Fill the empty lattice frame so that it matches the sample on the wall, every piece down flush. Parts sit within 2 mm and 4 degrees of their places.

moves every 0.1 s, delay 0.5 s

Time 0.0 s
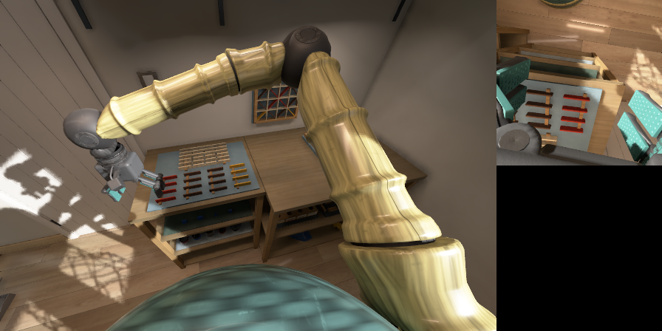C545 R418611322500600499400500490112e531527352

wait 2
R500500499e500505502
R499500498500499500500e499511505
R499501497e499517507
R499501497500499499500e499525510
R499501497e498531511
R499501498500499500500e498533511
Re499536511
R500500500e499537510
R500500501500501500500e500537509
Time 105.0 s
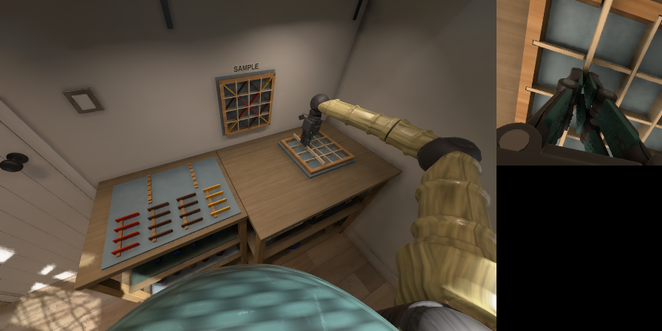C545 R584649439493600500592506539006e642583332

R499504499
R500503498
R500503498
R500503499
R499502499
R500502499
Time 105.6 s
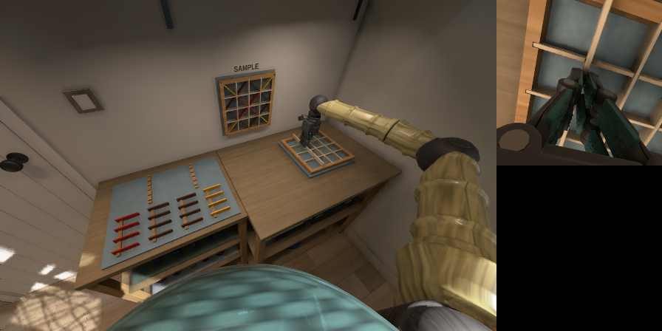C545 R584650439493600500592506539006e642584332

R500502500
R500503500
R499504500
hold
hold
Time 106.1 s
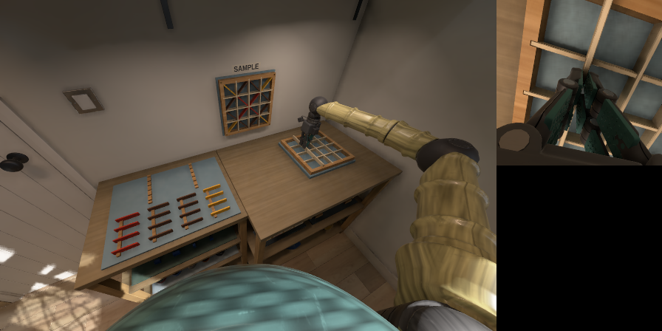C545 R584652438493600500592506539006e642584332

R499497500
R499491500
R499486500
R499486499
R499493499501500499500
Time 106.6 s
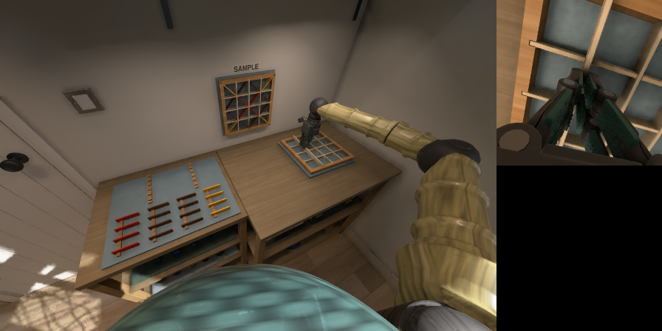C545 R584652439493600502592506539006e642585332

R499500500501500497500
R500502501
R499501501500500497500
hold
hold
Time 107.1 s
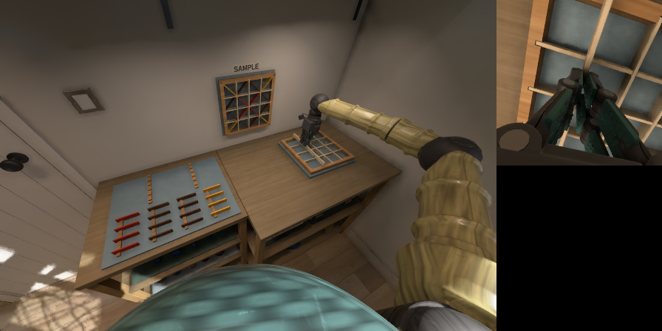C545 R584648438493600501592506539006e642583332

hold
hold
hold
R500500499
R501500499
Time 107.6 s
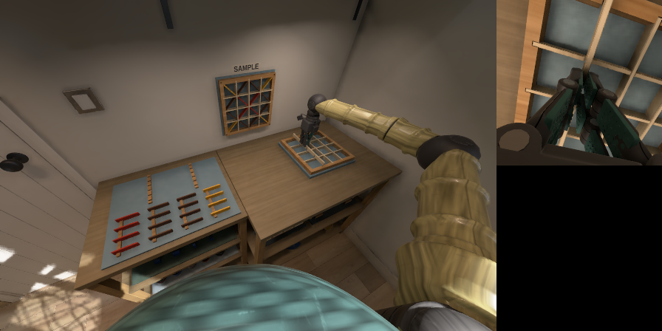C545 R584649439498600501592502539006e641582333

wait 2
R499499500
hold
R499501500
R498503500
R498504500
R499504499
R500504498
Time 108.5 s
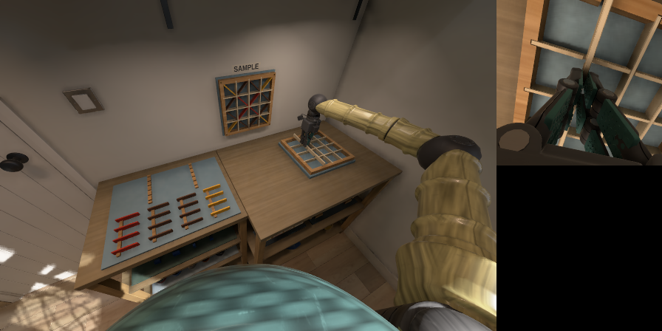C545 R584649439498600501592502539006e641582332

R500504498
R500503499
R500503499
R501502499
R501502500
